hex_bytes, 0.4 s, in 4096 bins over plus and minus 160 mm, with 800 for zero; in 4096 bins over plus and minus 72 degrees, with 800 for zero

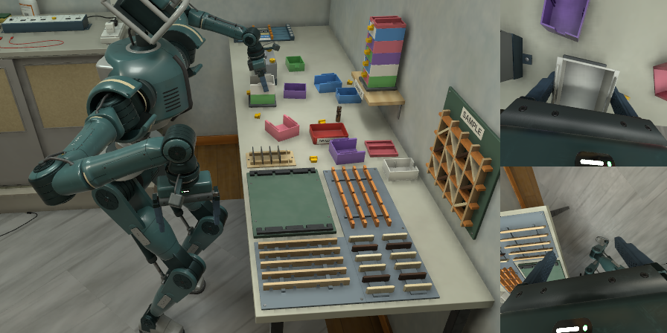R -143 713 775, 1 100 0, -98 1 -18, 110. L 53 874 1793, 26 96 0, 2 0 -100, 91. Base. Camera 960, -1 59 81, 100 1 0

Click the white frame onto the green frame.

8008008008008008000007F68008258008058020FE800800800
